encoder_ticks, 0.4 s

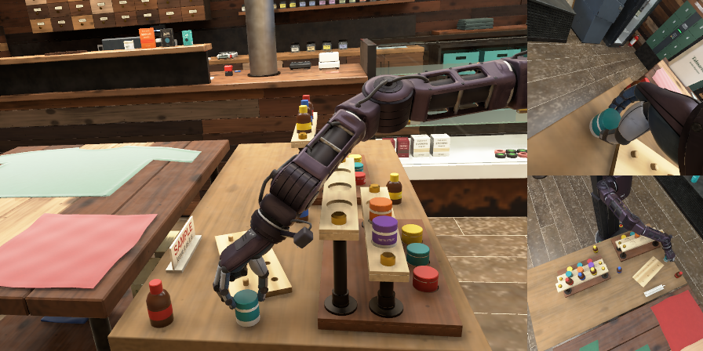R joints 88 13 -116 53 71 -43 58, 688 -72 47, 1 0 -100, 100 -2 1, 35, tips 13 12 105, 20 59 106, 6 59 106, -8 33 49, -18 34 44. Torso joints 625. Base. Camera 742 529 477, -16 -93 -34, -98 19 -7
3054,2199,730,2651,2861,1563,2712,35,13,12,105,20,59,106,6,59,106,-8,33,49,-18,34,44,625,0,0,2048

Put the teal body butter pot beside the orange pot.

3154,2275,756,2773,2908,1508,2655,20,14,28,102,20,51,104,4,50,103,-9,34,48,-18,35,43,624,0,0,2048
